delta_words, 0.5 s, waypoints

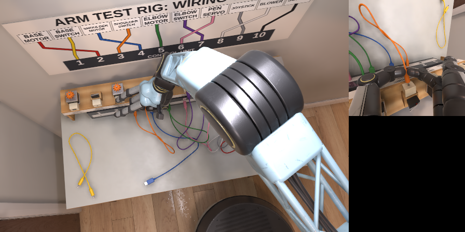R -107 1019 344, -38 91 -14, -92 -39 -4, 2, tips 0 -15 159, 30 101 174, 0 10 161, -30 96 176. Base. Camera 1157, 0 96 30, 100 0 0

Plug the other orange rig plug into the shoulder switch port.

R left 7 up 5 away 5 tipaway 0 close 2t500516490i500505496m500477484r500499501 B500500500
